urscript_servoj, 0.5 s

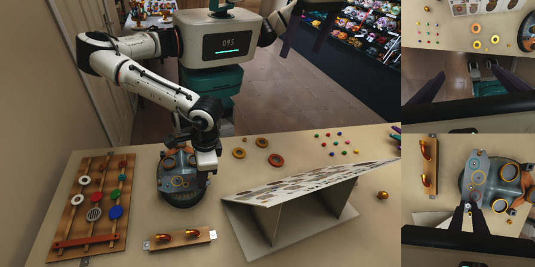R joints 109 42 -115 90 105 -78 147, 507 -245 101, 0 0 -100, -97 23 0, 19. L joints 154 38 -113 103 -39 100 -121, 332 170 379, 0 0 -100, 0 -100 0, 128. Torso joints 381. Base. Camera 791 -383 610, -65 29 -70, 38 93 4
servoj([1.9070, 0.7294, -2.0158, 1.5772, 1.8264, -1.3635, 2.5682]) # right
rq_move(217) # right
servoj([2.6839, 0.6565, -1.9709, 1.7931, -0.6800, 1.7381, -2.1087]) # left
rq_move(0) # left
set_torso([0.381])
set_base([0.000, 0.000, 0.0000])

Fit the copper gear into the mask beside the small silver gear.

servoj([2.0250, 0.8618, -2.0195, 1.6914, 1.8516, -1.4487, 2.5501]) # right
rq_move(209) # right
servoj([2.6845, 0.6545, -1.9702, 1.7927, -0.6790, 1.7380, -2.1074]) # left
set_base([0.000, 0.000, -0.0001])
